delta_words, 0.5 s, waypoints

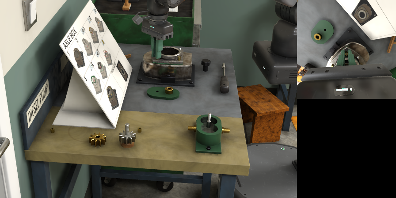R 40 659 1525, 0 100 0, -68 0 73, 9. Base. Camera 1608, 1 48 88, 100 -2 0

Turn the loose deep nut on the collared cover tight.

R left 1 away 2 cw 16 close 9 B500500500
